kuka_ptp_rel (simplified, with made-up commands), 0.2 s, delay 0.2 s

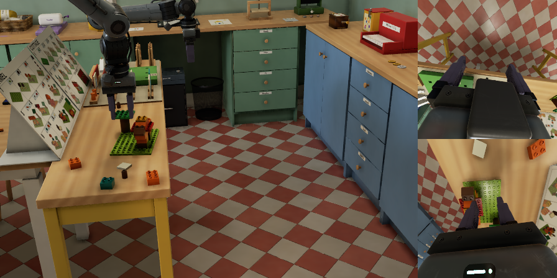R joints 47 86 -93 113 -48 -18 20, 256 -461 885, 0 0 -100, -100 0 0, 42. L joints 12 -2 -10 88 3 -100 7, 495 171 894, 0 0 -100, 0 -100 0, 94. Torso joints 554. Base. Camera 416 -1845 1389, 6 91 -40, 100 -9 -4

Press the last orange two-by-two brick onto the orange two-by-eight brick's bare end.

R: PTP_REL {A1 -4.43, A2 2.24, A3 -3.40, A4 -1.65, A5 8.95, A6 1.68, A7 -10.05}
